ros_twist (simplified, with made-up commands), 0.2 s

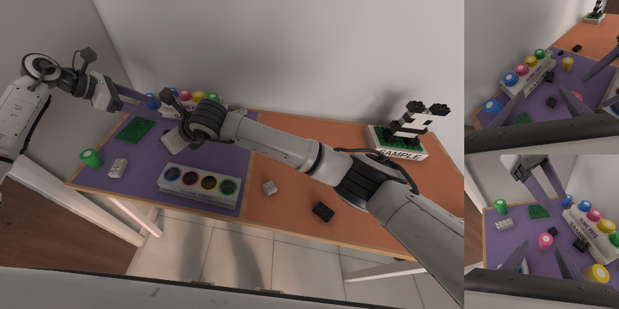R 505 225 93, 40 58 -71, 82 -57 0, 68. L 619 321 126, 47 -57 -68, -78 -63 -1, 90. Base. Camera 145 7 503, 62 6 -78, 10 -100 0

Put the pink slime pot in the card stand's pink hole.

right_twist: {linear: {x: 0.063, y: 0.031, z: -0.017}, angular: {x: 0.00, y: -0.02, z: -0.24}}
right_gripper: {position: 0.068}
left_twist: {linear: {x: 0.123, y: 0.080, z: -0.011}, angular: {x: 0.00, y: -0.02, z: 0.68}}
left_gripper: {position: 0.090}
cmd_vel: {linear: {x: 0.000, y: 0.000}, angular: {z: 0.00}}
